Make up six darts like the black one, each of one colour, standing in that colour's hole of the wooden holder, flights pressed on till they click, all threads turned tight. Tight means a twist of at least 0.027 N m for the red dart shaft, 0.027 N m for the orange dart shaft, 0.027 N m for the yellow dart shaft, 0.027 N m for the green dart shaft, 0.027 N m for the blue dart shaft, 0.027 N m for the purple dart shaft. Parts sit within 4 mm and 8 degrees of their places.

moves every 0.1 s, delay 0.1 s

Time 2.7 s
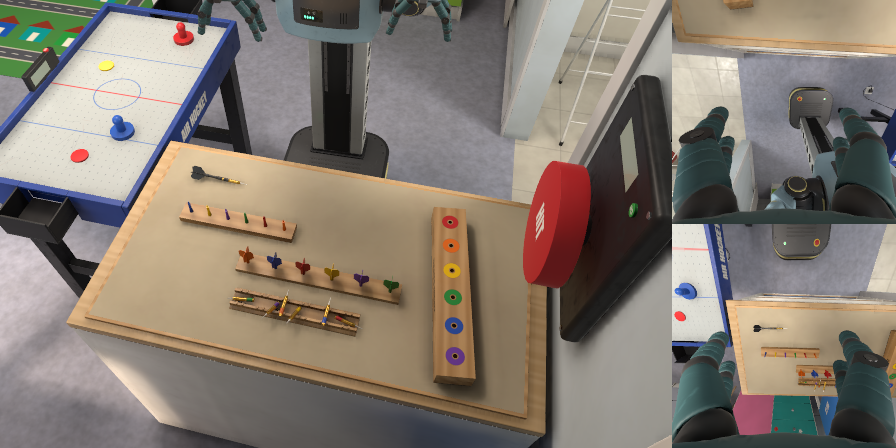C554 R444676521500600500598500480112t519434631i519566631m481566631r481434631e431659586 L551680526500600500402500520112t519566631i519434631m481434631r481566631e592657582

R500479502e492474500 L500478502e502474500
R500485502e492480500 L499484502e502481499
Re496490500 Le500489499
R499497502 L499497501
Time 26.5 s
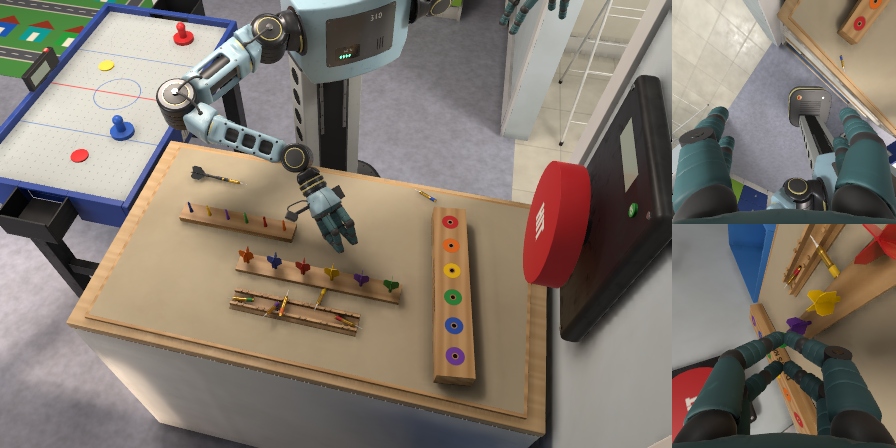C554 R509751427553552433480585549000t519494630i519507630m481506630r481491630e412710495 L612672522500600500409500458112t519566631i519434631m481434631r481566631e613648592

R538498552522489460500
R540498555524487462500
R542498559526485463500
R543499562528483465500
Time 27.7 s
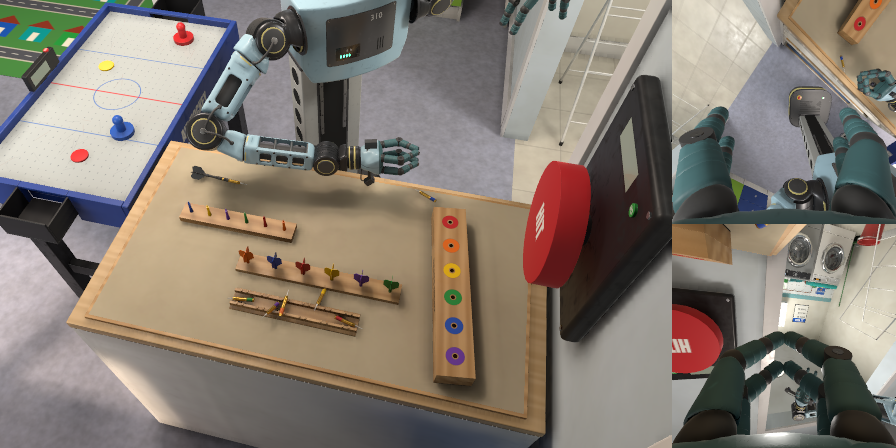C554 R553747491600493499501512599000t519494630i519507630m481506630r481491630e422736499 L613672522500600500409500458112t519566631i519434631m481434631r481566631e613648592

R518500543509491495500
R510500526
R505500513
hold
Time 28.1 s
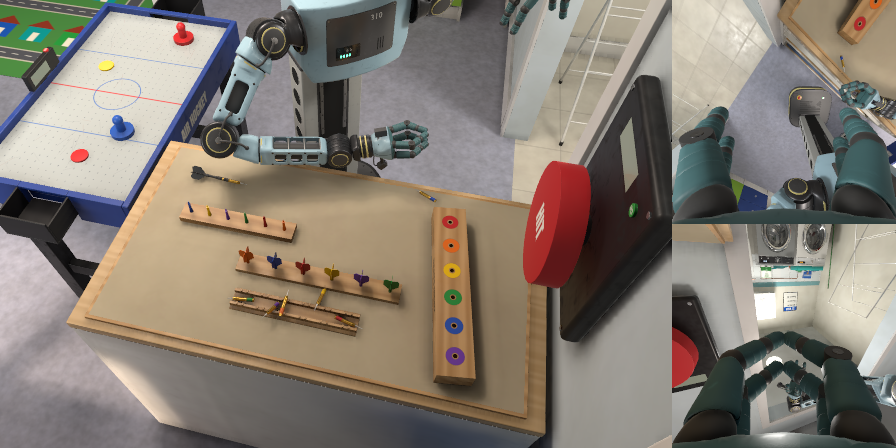C554 R559747504599486508493502600000t519494630i519507630m481506630r481491630e429743500 L613672522500600500409500458112t519566631i519434631m481434631r481566631e613648592

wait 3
Rt500499500i500499499m500501500r500499500
Rt500494500i500505500m500505501r500496501
Rt500490501i500509501m500509502r500493502
Ri500509501m500509501r500493501
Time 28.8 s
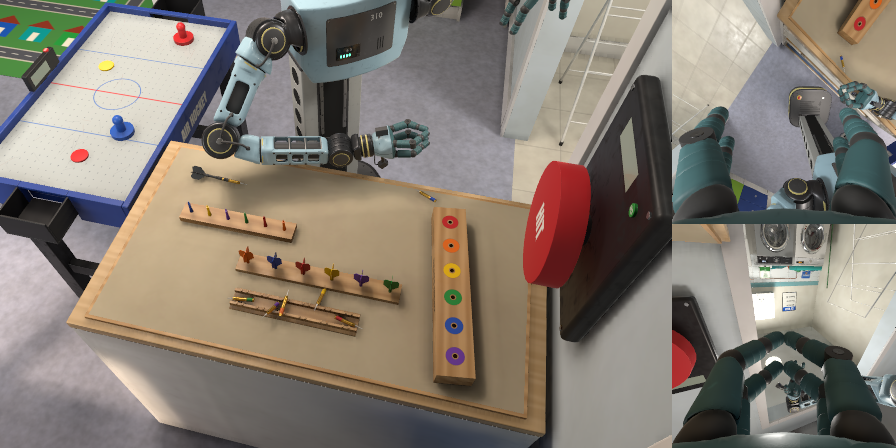C554 R559747505599487508492502600000t519492630i519508630m481507630r481490630e429743500 L613672522500600500409500458112t519566631i519434631m481434631r481566631e613648592

hold
Rt500498500
hold
hold
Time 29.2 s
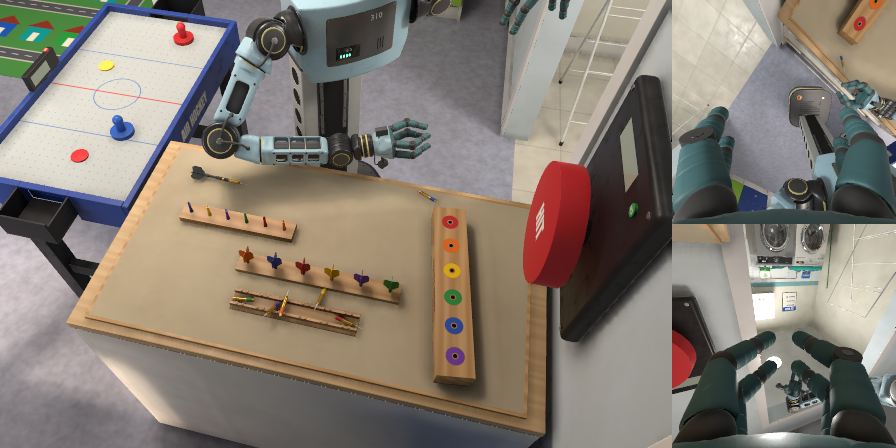C554 R559747505599487508492502600017t519484631i519517631m481516631r481484631e429743499 L613672522500600500409500458112t519566631i519434631m481434631r481566631e613648592

hold
R499499500
R495496495497502501500
R490491488494505504500
R481483475487509510500
R472476463480513516500
R464472452473515521500
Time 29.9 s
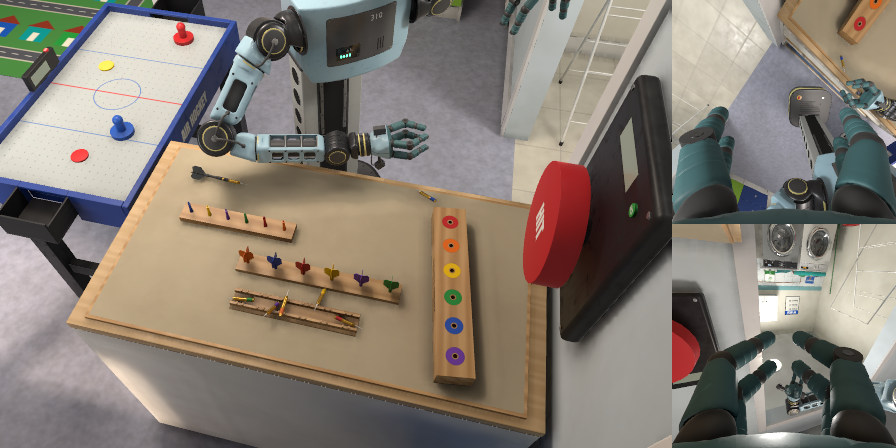C554 R557745501600492504497508600017t519484631i519517631m481516631r481484631e426742501 L613672522500600500409500458112t519566631i519434631m481434631r481566631e613648592

R459473445470516525500
R457477441468516529500
R457481439468515531500
R457485438468512534500
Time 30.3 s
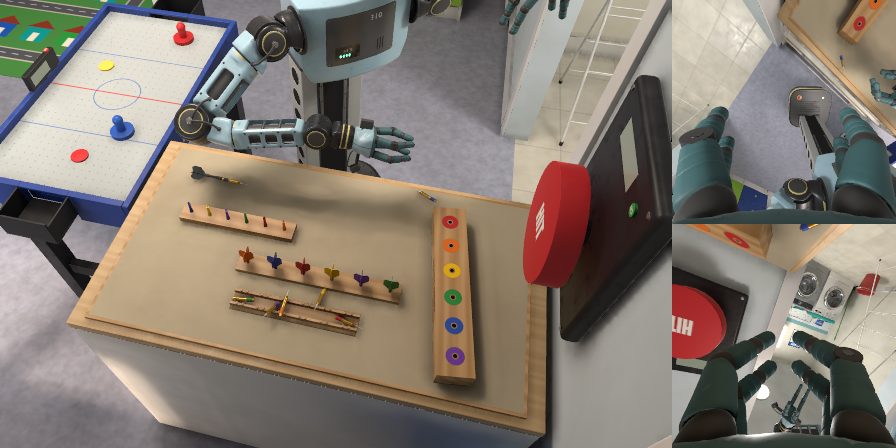C554 R544737483597518485506541591017t519483631i519517631m481516631r481484631e415731503 L612672522500600500409500458112t519566631i519434631m481434631r481566631e613648592

R457489438469510536500
R458494439471507538500
R459498439473505539500
R460503440476503541500
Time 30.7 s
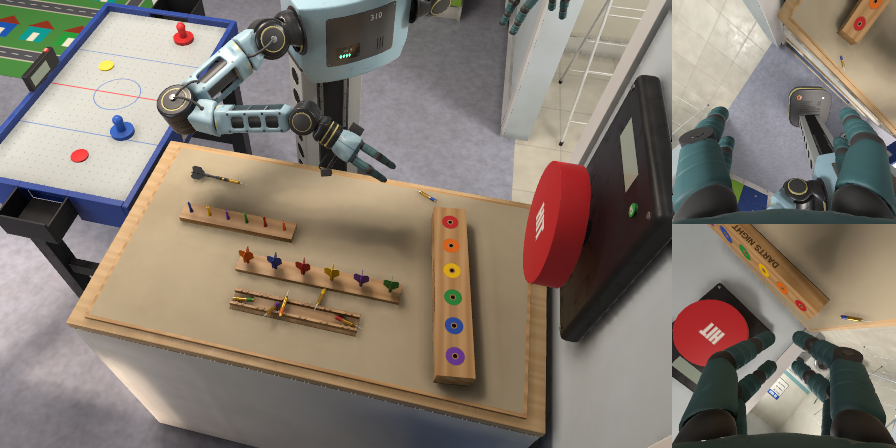C554 R529734461580546462492571570017t519483631i519517631m481516631r481484631e410717499 L612672522500600500409500458112t519566631i519434631m481434631r481566631e613648592

R461508441479501543500e518498481
R463513441482500544500e524501478
R465518442484498545500
R468523443487497545500
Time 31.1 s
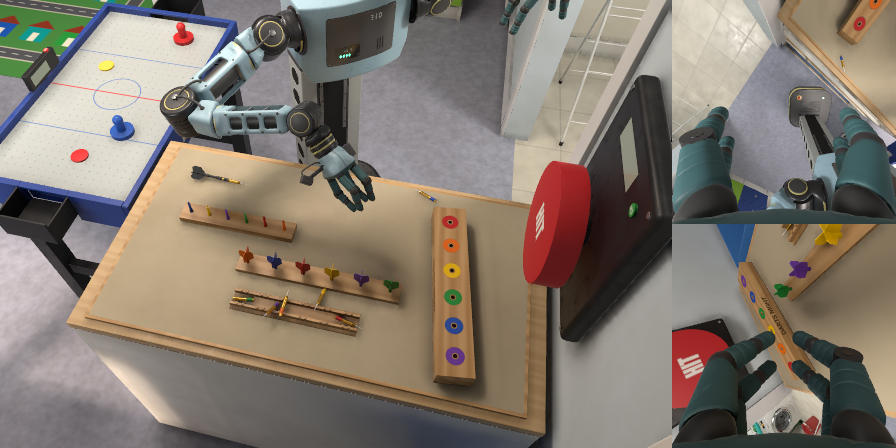C554 R514737441552567447457574551017t519483631i519517631m481516631r481484631e415715494 L612672522500600500409500458112t519566631i519434631m481434631r481566631e613648592

R469528444490496545500e533503477
R471533446493496544500
R473537448495496542500
R475540452498496539500
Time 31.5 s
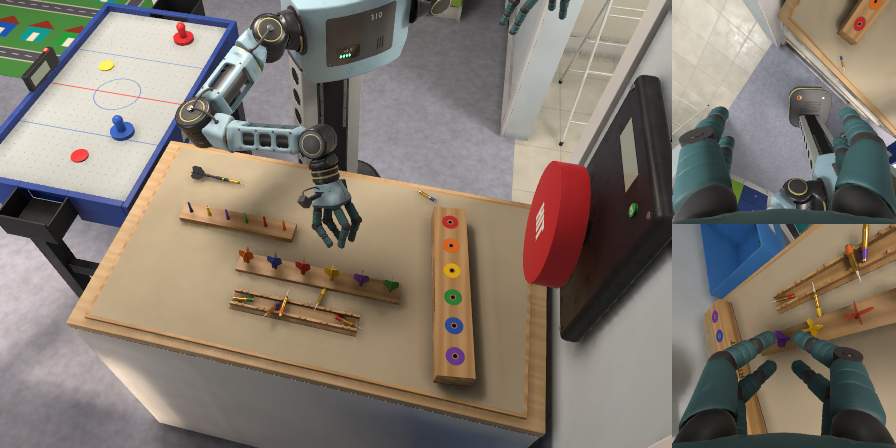C554 R503746421516578439422548540017t519483631i519517631m481516631r481484631e425716486 L612672522500600500409500458112t519566631i519434631m481434631r481566631e613648593

R478542456500496536500
R482536465501497529500
R487528475500497521500
R492516485500498513500
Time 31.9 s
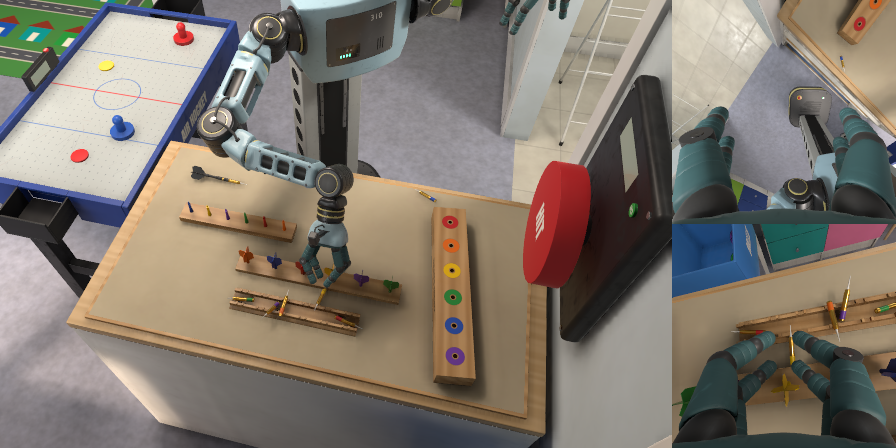C554 R494760406486579440407511536017t519483631i519517631m481516631r481484631e438718480 L612672522500600500409500458112t519566631i519434631m481434631r481566631e613648593

hold
hold
hold
hold
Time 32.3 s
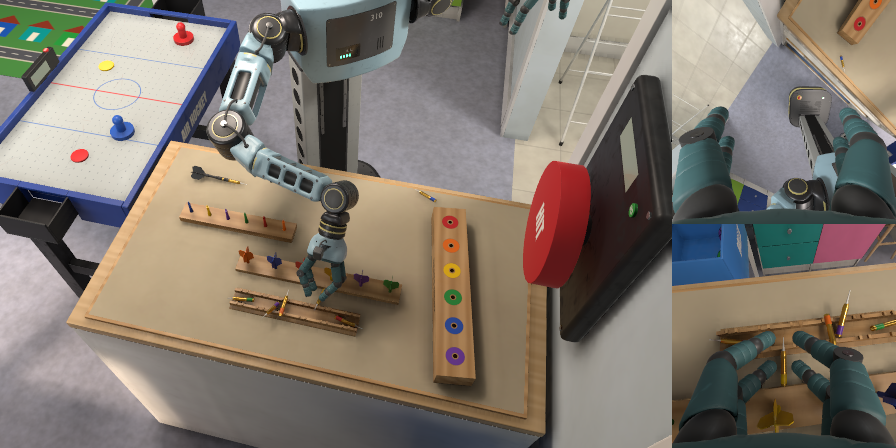C554 R492764402478577440406500535017t519483631i519517631m481516631r481484631e442719479 L612672522500600500409500458112t519566631i519434631m481434631r481566631e613648593

hold
R500504501
R500508501
R500515500
R500519499
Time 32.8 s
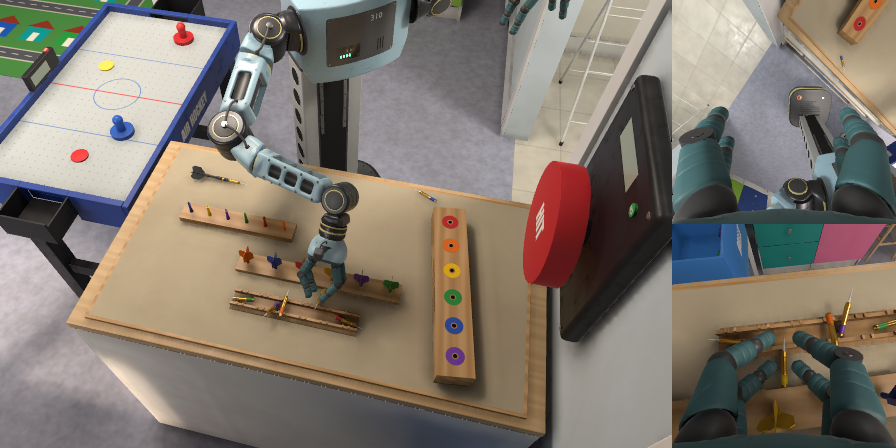C554 R492766402478577440406500535017t519483631i519517631m481516631r481484631e442719479 L612672522500600500409500458112t519566631i519434631m481434631r481566631e613648593

R500518499
R499514499
hold
R499503501
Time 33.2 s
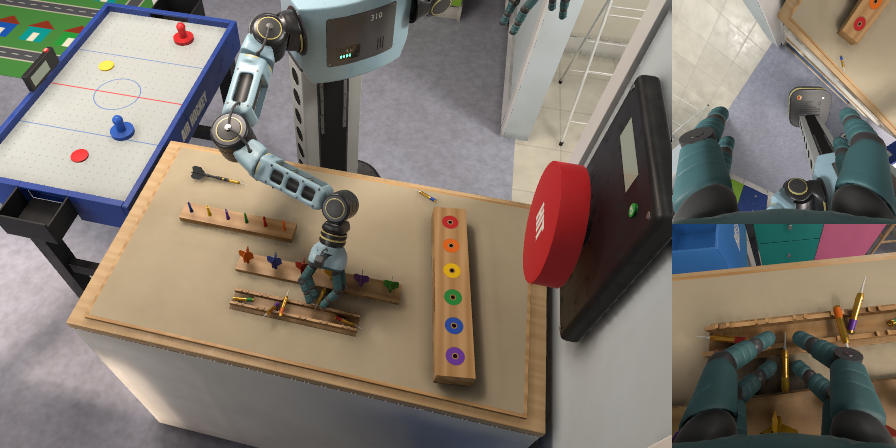C554 R492772401478577440406500535017t519483631i519517631m481516631r481484631e443721480 L612672522500600500409500458112t519566631i519434631m481434631r481566631e613648593

R500500501
hold
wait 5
Rt500505500i500495500m500496500r500504500
R499499501
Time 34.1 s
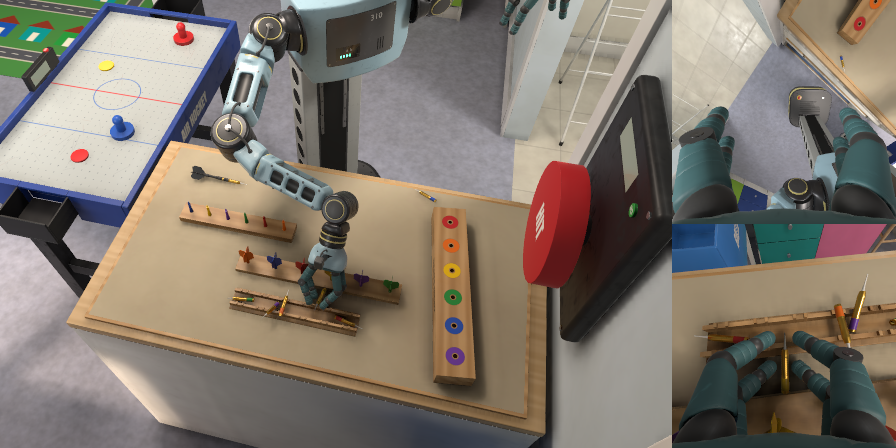C554 R492772401478577440406500535017t519484631i519517631m481516631r481484631e443722480 L612672522500600500409500458112t519566631i519434631m481434631r481566631e613648593

Rt500505500i500495500m500496500r500504500
Rt500505500i500495500m500496500r500505500
Rt500505500i500495500m500496500
Rt500505500i500495500m500496500r500505500
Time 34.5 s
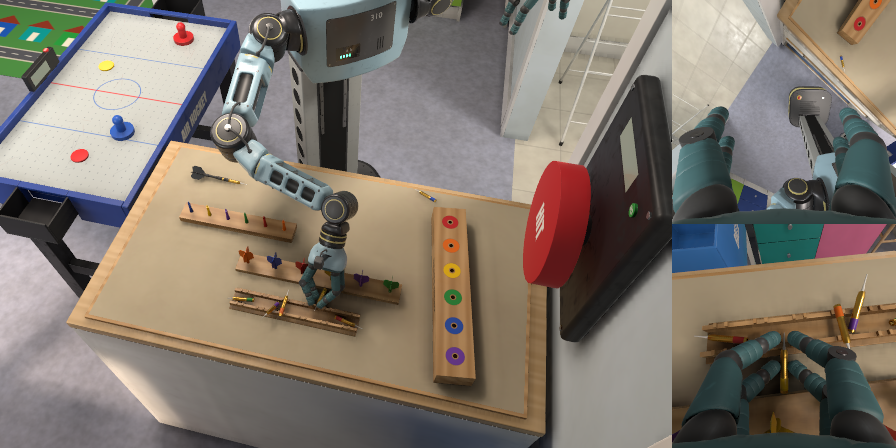C554 R492772401478577440406500535004t519490631i519511631m481512631r481488631e443722480 L612672522500600500409500458112t519566631i519434631m481434631r481566631e613648593

Rt500505500i500495500m500501500r500499500
Rt500502499i500497499m500496499r500504499
Rt500506497i500490495m500489495r500512495
Rt500506496i500489494m500487495r500513495
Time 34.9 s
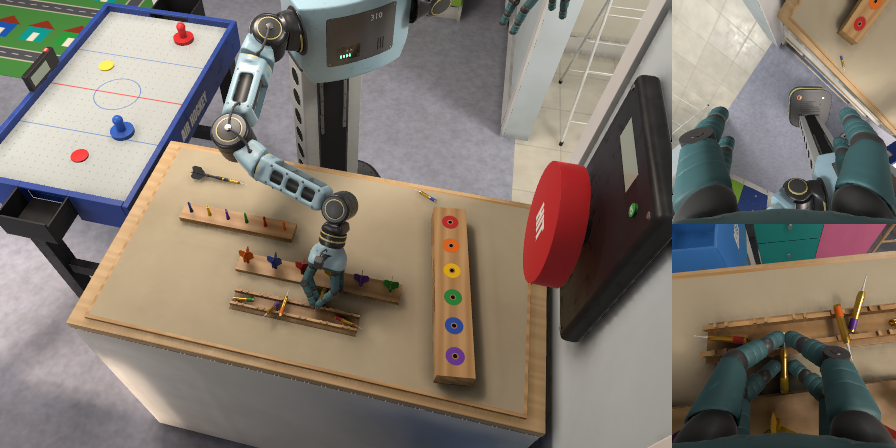C554 R492772401478577440406500535000t519494631i519507632m481511631r481489631e443722480 L612672522500600500409500458112t519566631i519434631m481434631r481566631e613648593

Rt500501499i500497498m500495498r500505498
Rt500501499
hold
hold
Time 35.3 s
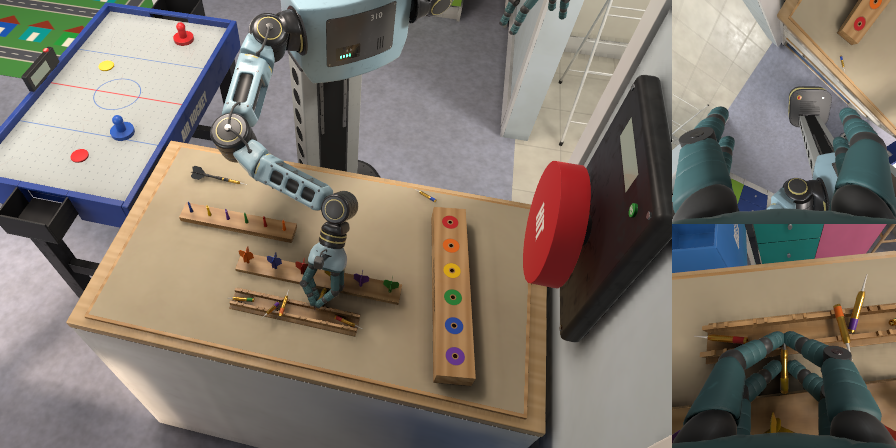C554 R492772401478577440406500535000t519494630i519507631m481511631r481490631e443722480 L612672522500600500409500458112t519566631i519434631m481434631r481566631e613648593

R499496501
R499493501
R499489501
R499487501
R499487501
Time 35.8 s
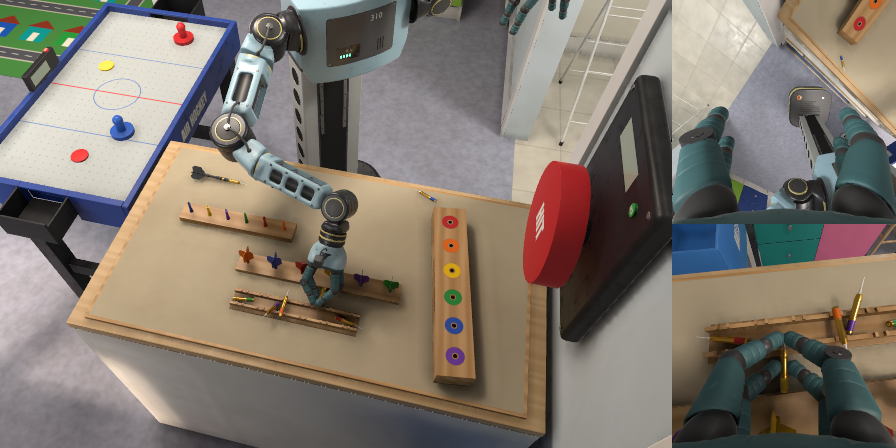C554 R492770401478577440406500535000t519494630i519507630m481511631r481490631e443721480 L612672522500600500409500458112t519566631i519434631m481434631r481566631e613648593

R500489501
R500493501
hold
hold
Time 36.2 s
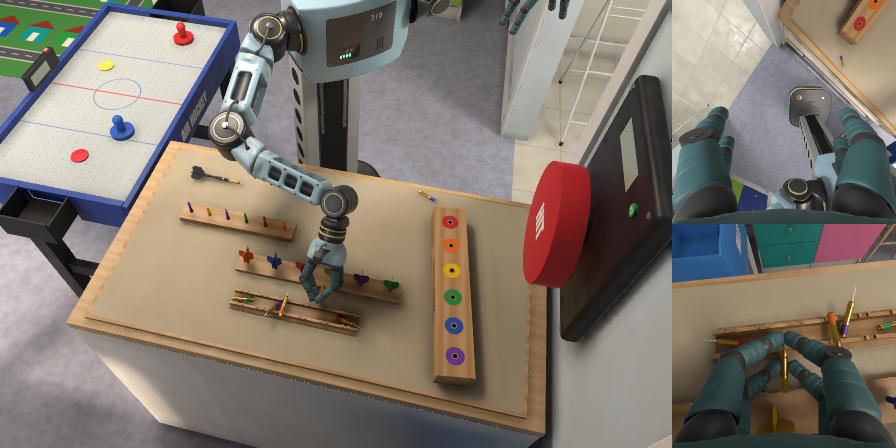C554 R492767401478577440406500535000t519494630i519507630m481511631r481490631e442720479 L612672522500600500409500458112t519566631i519434631m481434631r481566631e613648593

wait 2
R500490505
R499478509501500499500
R499459517502500499500
R499444524503500498500
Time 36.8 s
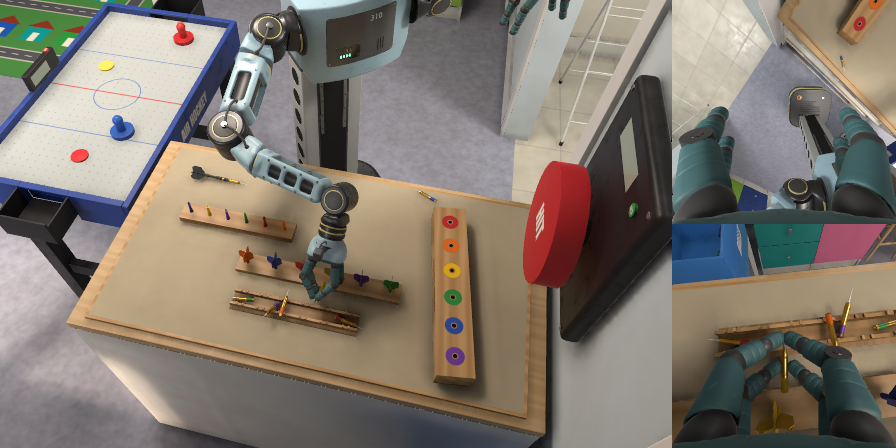C554 R492764402478577440406500535000t519494630i519507630m481511631r481490631e441719480 L612672522500600500409500458112t519566631i519434631m481434631r481566631e613648593

R502435532505499496500
R506434538509499495500
R514445544514498492500
R522461548518497490500
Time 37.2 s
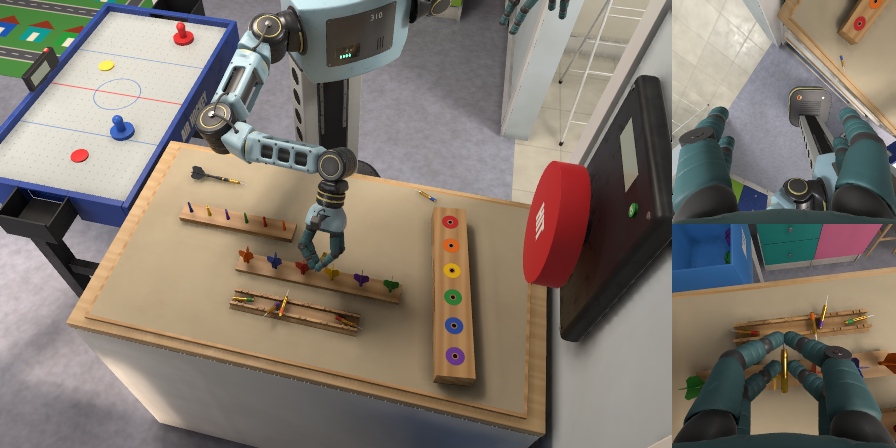C554 R493744412482581444406503534000t519494630i519507630m481511631r481490631e436713479 L612672522500600500409500458112t519566631i519434631m481434631r481566631e613648593

R530490548522496488500
R535517544523495487500
R536541535522496487500
R533554526519496489500
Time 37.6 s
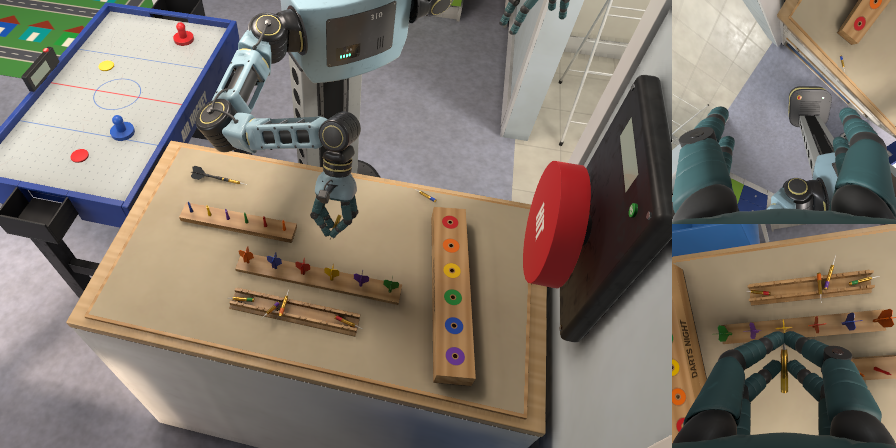C554 R502738427495593462405508531000t519494630i519507630m481511631r481490631e439711478 L613672522500600500409500458112t519566631i519434631m481434631r481566631e613648593

R525550517514498491500
R518540510510498494500
R510523506
hold
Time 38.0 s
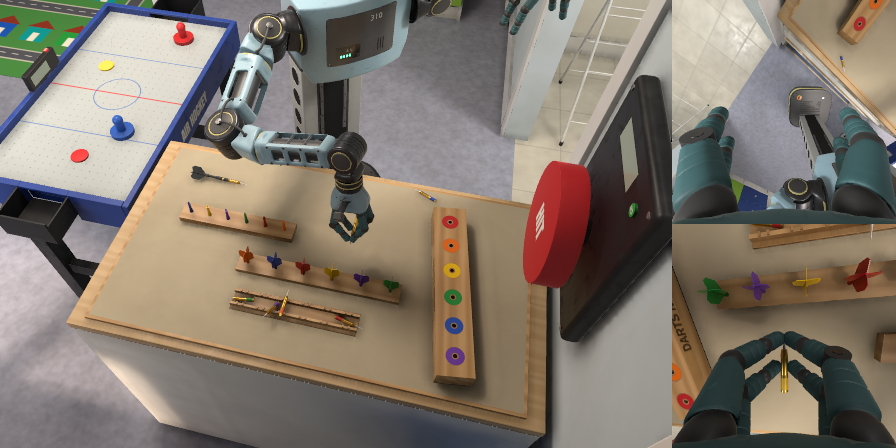C554 R512754434507598480405513529000t519494630i519507630m481511631r481490631e442718479 L613672522500600500409500458112t519566631i519434631m481434631r481566631e613648593

hold
hold
hold
B500500498
B500498491
